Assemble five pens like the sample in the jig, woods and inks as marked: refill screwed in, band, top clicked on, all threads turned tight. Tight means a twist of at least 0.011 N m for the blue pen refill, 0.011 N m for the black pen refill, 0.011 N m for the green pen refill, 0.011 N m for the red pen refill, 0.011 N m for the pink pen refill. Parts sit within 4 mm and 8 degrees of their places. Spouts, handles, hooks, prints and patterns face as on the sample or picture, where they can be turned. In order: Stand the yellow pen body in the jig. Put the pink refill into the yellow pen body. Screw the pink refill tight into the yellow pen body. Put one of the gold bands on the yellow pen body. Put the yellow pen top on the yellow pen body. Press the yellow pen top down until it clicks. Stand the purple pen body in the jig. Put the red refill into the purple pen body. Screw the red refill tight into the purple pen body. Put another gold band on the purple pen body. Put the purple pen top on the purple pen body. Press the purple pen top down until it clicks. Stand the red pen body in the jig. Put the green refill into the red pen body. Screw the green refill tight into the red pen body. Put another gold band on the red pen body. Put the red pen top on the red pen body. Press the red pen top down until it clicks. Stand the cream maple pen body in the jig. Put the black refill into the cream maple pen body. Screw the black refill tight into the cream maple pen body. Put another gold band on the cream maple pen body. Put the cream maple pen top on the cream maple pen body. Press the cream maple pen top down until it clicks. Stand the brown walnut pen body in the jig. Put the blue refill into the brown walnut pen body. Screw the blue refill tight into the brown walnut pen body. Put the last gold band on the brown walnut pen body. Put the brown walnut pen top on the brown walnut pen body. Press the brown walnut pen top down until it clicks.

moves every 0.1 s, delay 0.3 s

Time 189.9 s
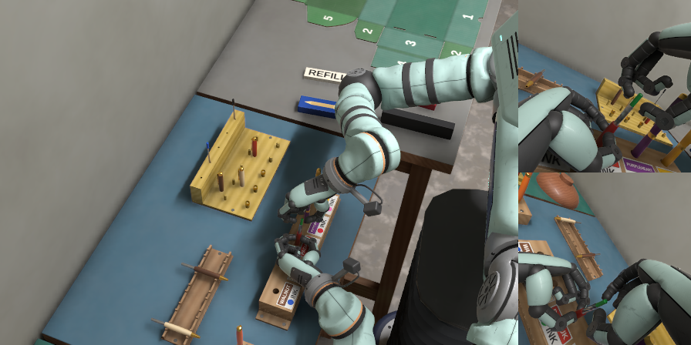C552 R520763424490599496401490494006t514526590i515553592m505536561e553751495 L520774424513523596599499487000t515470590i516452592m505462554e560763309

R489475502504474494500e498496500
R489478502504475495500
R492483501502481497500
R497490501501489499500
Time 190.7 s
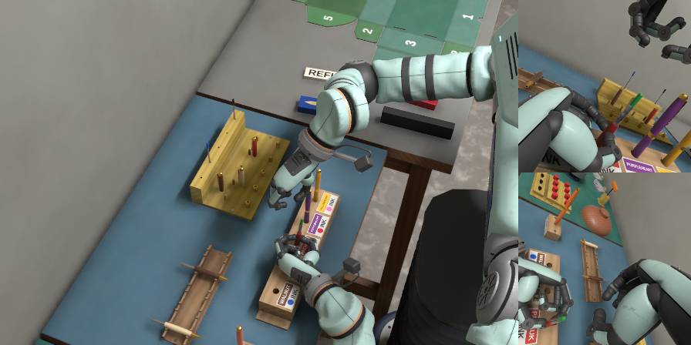C552 R515749424500600500412500452006t514526590i515553592m505536562e551746496 L520774424513523596599499487000t515470590i516452592m505462554e560764309

Rt501498504i500503505m500500504
Rt500488512i498514512m499504520
Rt499474514i500527513m498523537
Rt500471509i502531506m498544537
Rt499475502i504519501m498544523
Rt499486499i504510499m500532508
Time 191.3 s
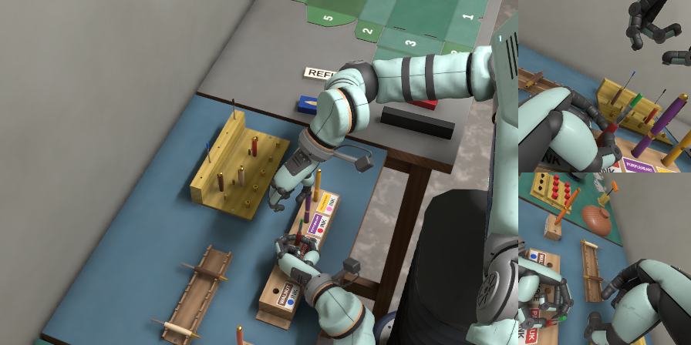C552 R515749424500600500412500452017t515520598i513562601m505537574e551746496 L520774424513523596599499487000t515470590i516452592m505462554e560763309

Rt498493498m501517500
Rt499497499
hold
Rt500499500
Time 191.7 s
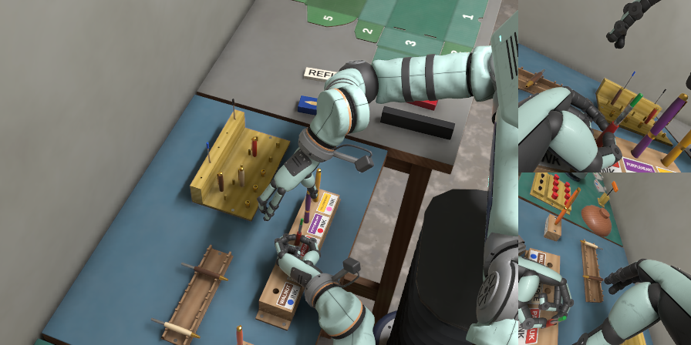C552 R515750424500600500412500452081t513491604i517588605m503584606e551746496 L520774424513523596599499487000t515470590i516452592m505462554e560763309

hold
R500498501t500508501i500498500m500496500
R495498503500499500500t500512501i500492500m500491500
R490498506500497500500t500512501i500489500m500487500
R483499509500495500500t500513500m500487500
